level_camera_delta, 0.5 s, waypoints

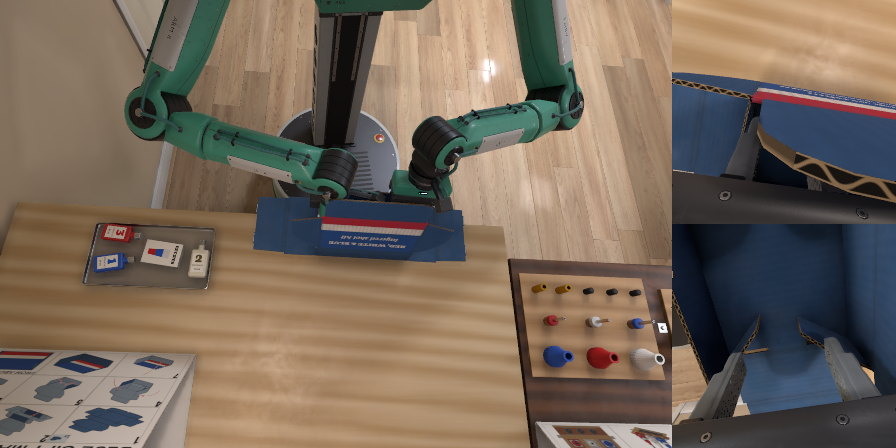R 47 852 323, 1 100 -1, -3 -1 -100, 69. L 211 780 290, -6 93 -36, -100 -5 5, 34. Base. Camera 1791, 7 94 33, 100 -7 0

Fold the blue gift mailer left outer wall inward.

R495516500502501501502 L493473445478498507486 B500500500
